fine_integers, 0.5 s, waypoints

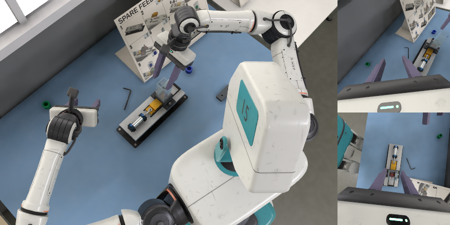R 433 -19 220, -8 33 -94, 97 24 0, 51. L 491 241 218, 52 -37 -77, -57 -82 0, 62. Base. Camera 0 277 1197, 30 -24 -92, -53 -85 4
43275,-1906,21954,-17538,-22499,-3103,5141,49099,24083,21793,26460,-8308,9571,6248,0,0,0

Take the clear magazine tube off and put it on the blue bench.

43461,-2551,19937,-15768,-20374,-5421,6641,49097,24070,21800,26460,-8312,9571,6248,-12,-2,-1
